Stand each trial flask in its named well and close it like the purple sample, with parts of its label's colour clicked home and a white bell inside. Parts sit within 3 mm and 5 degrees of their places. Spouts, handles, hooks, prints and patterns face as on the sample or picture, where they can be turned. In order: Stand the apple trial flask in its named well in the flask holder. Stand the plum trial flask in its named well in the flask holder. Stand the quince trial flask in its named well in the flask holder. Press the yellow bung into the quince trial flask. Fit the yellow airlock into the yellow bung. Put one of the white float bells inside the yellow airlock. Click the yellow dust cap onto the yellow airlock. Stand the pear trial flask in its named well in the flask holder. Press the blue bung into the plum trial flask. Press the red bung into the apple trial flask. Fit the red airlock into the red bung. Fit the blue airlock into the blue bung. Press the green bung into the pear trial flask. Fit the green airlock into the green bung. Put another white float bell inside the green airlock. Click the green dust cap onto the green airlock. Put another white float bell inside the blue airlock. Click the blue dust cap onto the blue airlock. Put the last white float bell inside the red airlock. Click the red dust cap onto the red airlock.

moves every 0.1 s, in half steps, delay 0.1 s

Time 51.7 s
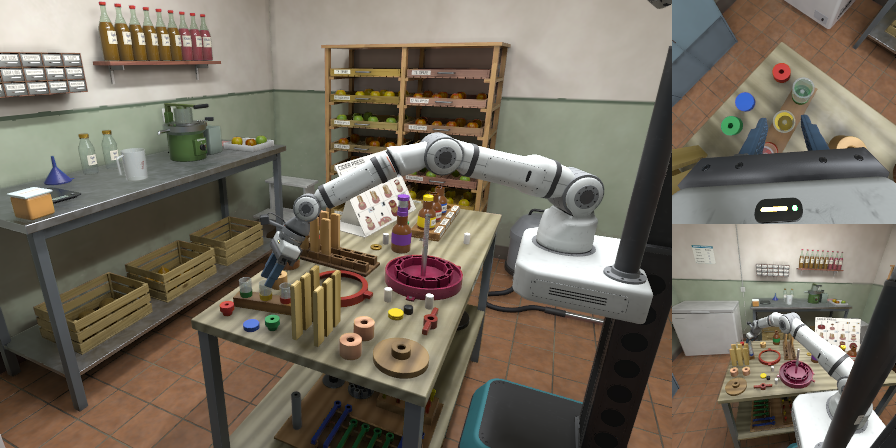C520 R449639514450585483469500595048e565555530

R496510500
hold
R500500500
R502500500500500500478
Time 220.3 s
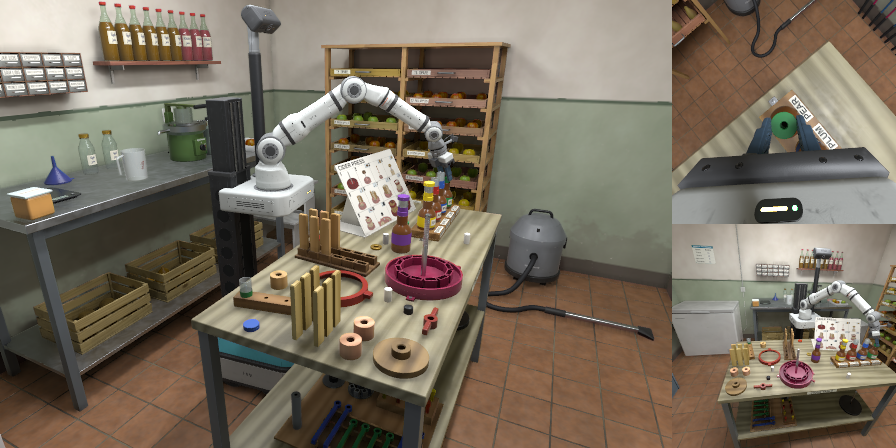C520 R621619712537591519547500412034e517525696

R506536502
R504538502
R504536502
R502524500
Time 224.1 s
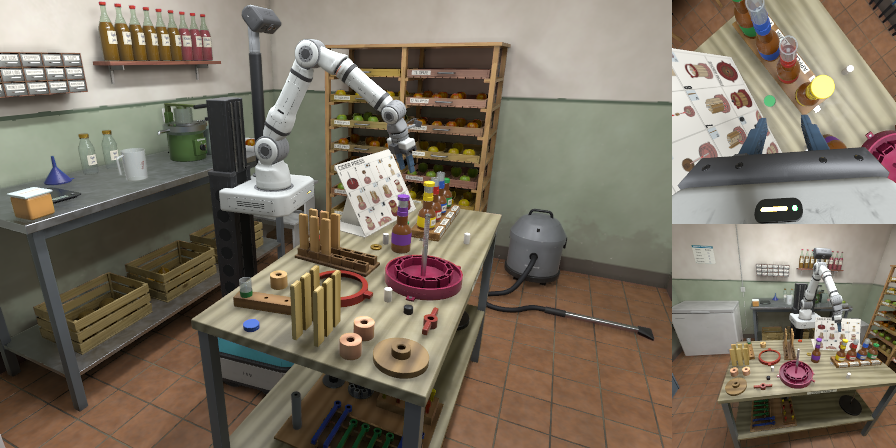C520 R566596654528594517550500413048e477492675

R418510414496500504500
R418510414498500504500
R418510414498500504500
R420514415498498504500
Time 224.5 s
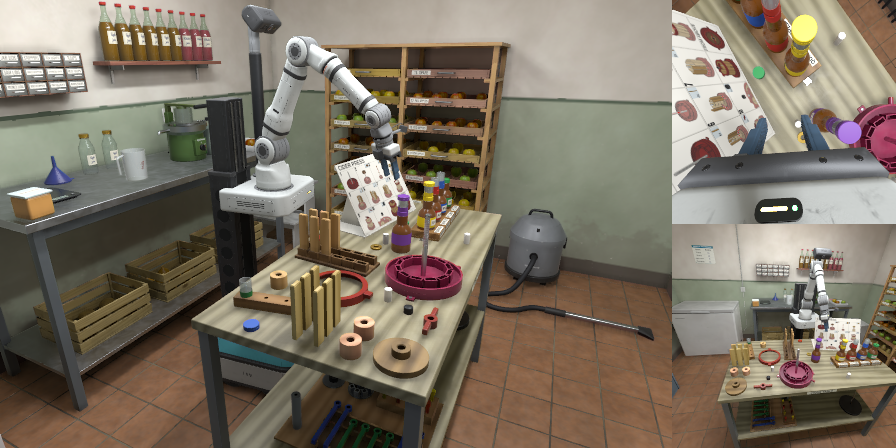C520 R549598637527595516550500413048e469490670

R420514415498498506500
R420516415
R420516415496500504500
R418518414496498504500
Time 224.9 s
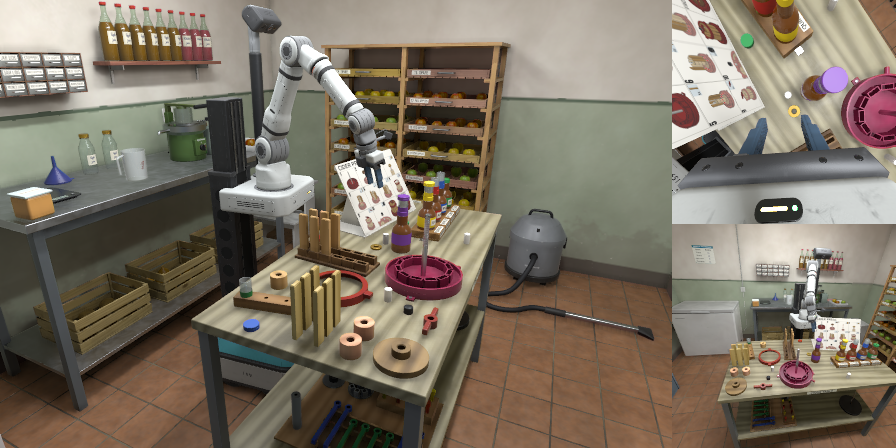C520 R532601619524596515551501414048e464490664

R418518414496498504500
R420520415498498504500
R420520415498500504500
R420522415498500504500
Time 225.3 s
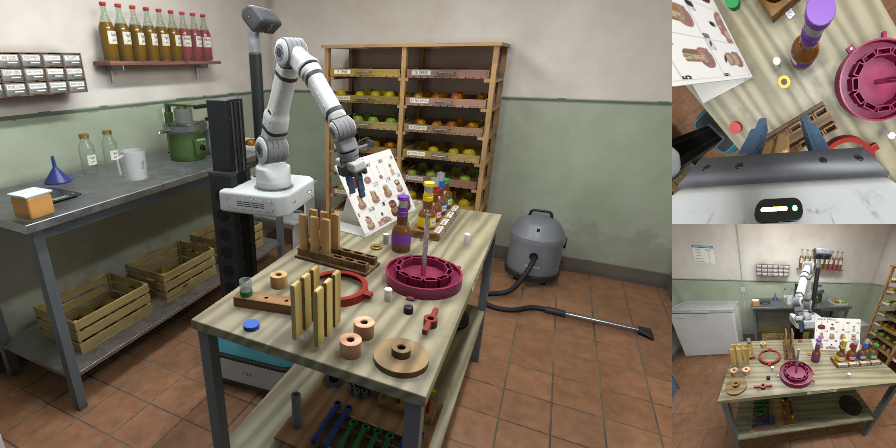C520 R515605602522597513552500415048e460491656

R420522415498500504500
R419522417496498504500
R419522417496498506500
R420522415
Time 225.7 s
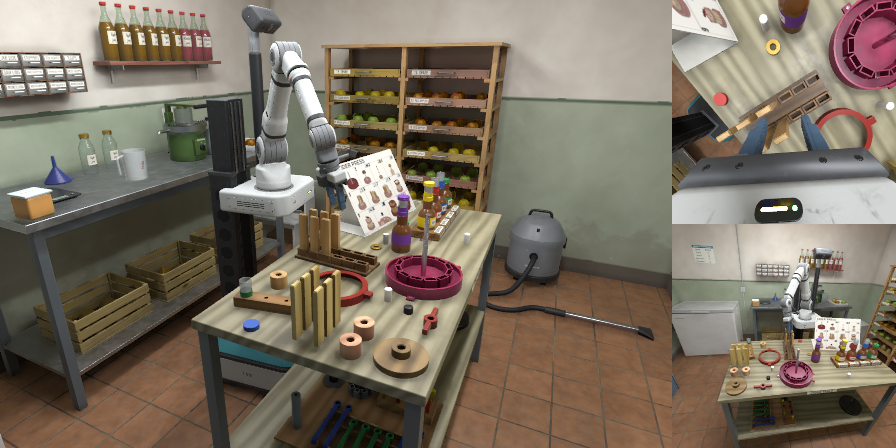C520 R498609585520597512553500415048e456495646

R422524415498500504500
R420524415498500504500
R419524417496498504500
R419524417496498504500
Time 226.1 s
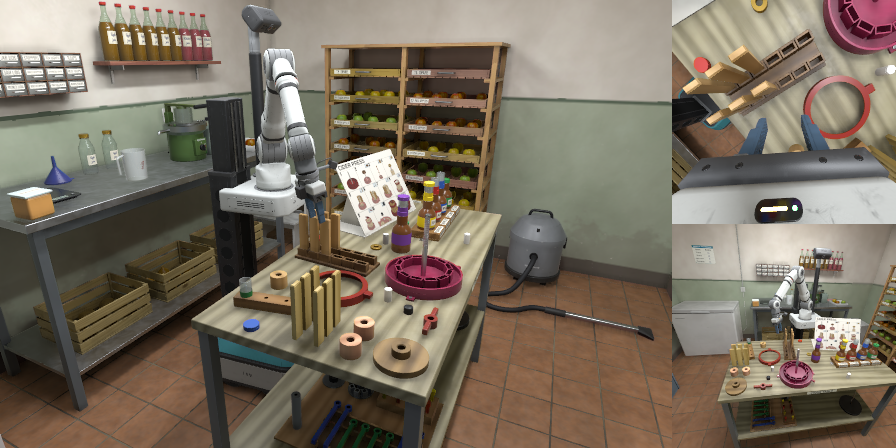C520 R482614567517598511553500415048e452501635

R421524417
R422524415498500504500
R422526415498498504500
R419528417498498504500
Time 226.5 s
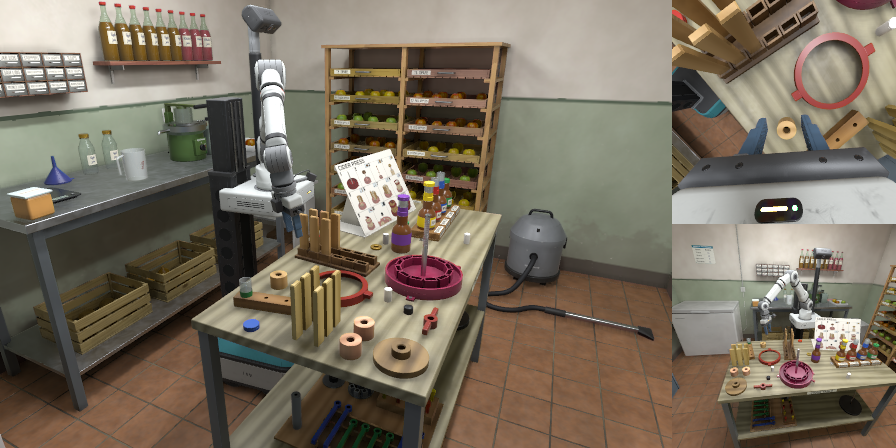C520 R465619550515598510554500416048e446509623

R419528417496500504500
R421528417496500504500
R423530417
R427532423
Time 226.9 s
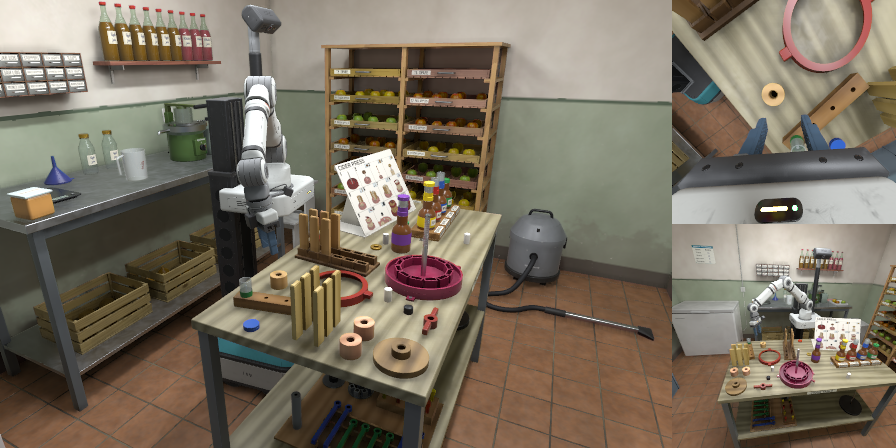C520 R449625533512599508554500416048e439521612

R435530433
R454524452
R471518469498498502500
R487512483
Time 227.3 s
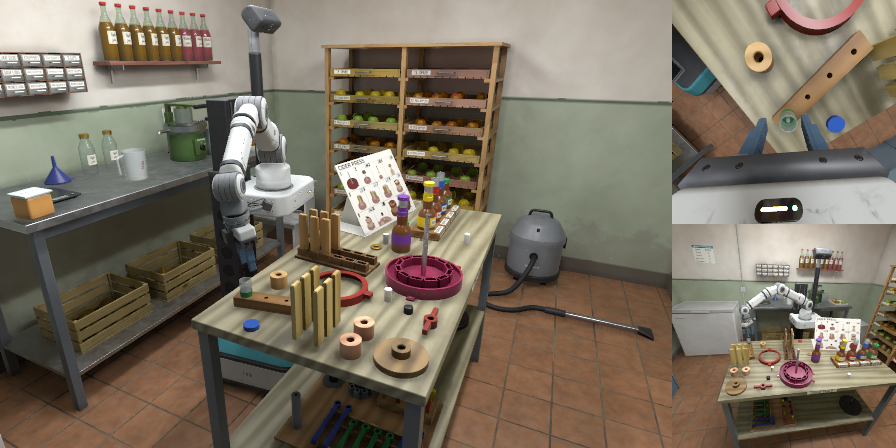C520 R437631521512599508554500416048e432536603

R492508492
hold
hold
hold
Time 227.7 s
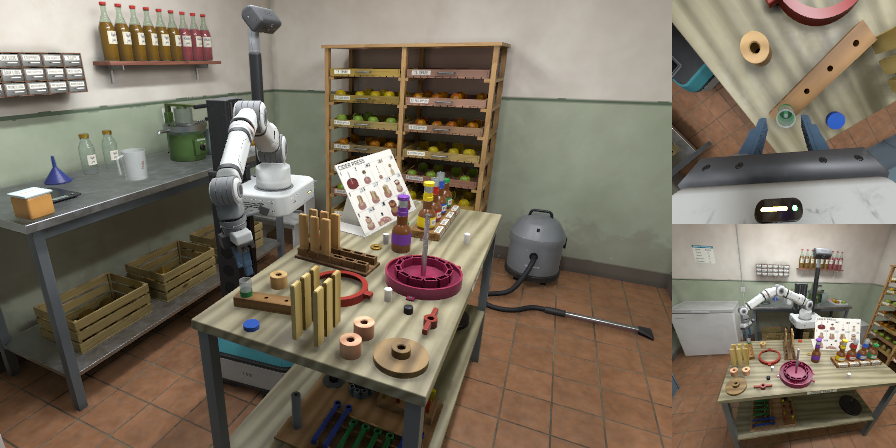C520 R435632519512599508555500416048e431539601

R498516496
R496536492
R498552494
R500550498
R502538500
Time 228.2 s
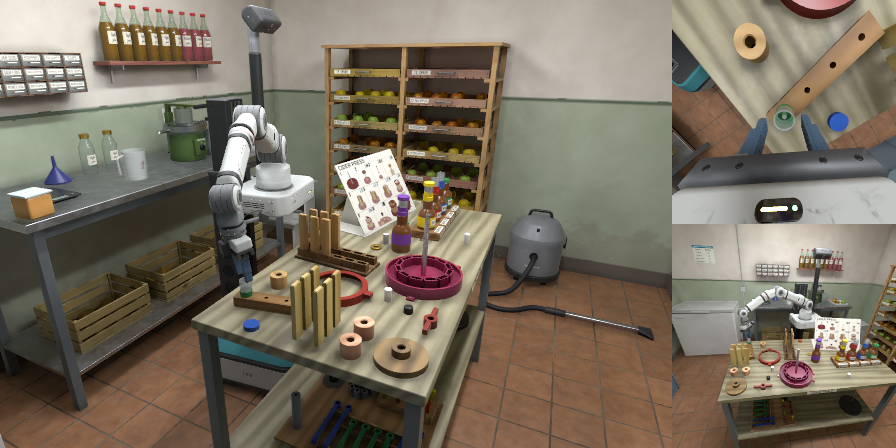C520 R435638518512599508555500416048e431543599

R500526500
hold
R500504500
hold
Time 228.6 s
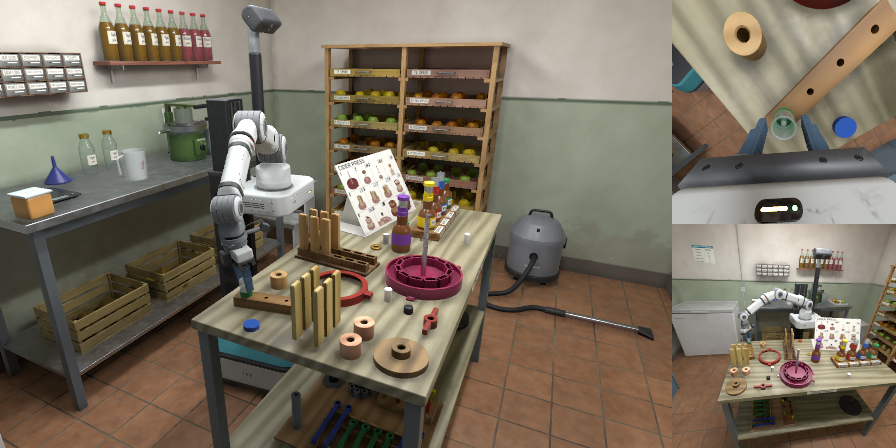C520 R435644518512599508555500416048e431546598

R500500500500502500478
hold
hold
hold
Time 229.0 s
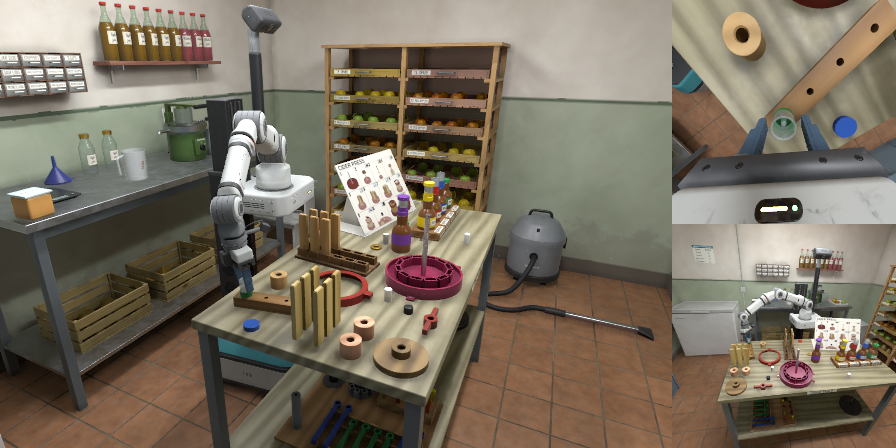C520 R435644518512599507554500416044e431546598

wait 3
R500500500500500500492
hold
hold
R500480500
R502462502
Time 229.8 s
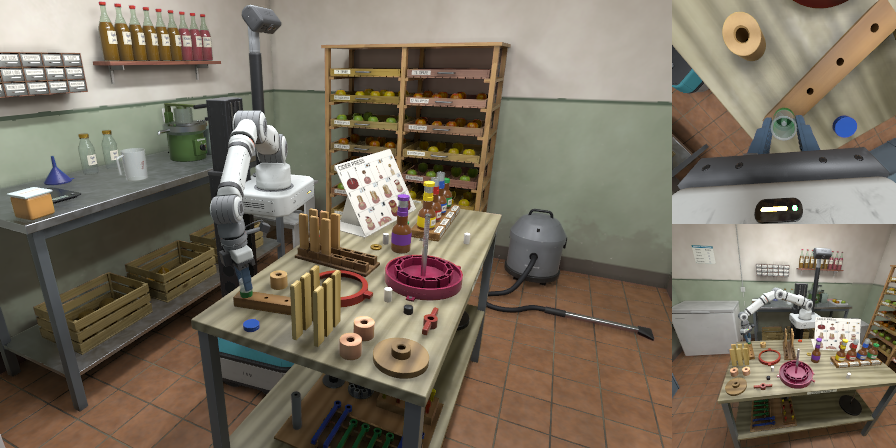C520 R435644518512599508554500416033e431546598

R506450506
R513450515
R531446531
R548442550
